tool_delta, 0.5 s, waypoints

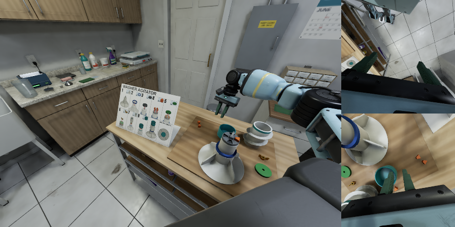R 282 399 518, -20 97 -16, -65 0 76, 24. L -331 139 15, 0 100 0, -96 0 -30, 110. Base. Head -17 37. Camera 563, 0 60 80, 100 0 0

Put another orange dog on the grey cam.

R416465522470503605500 L500500500500500500500 B500500500
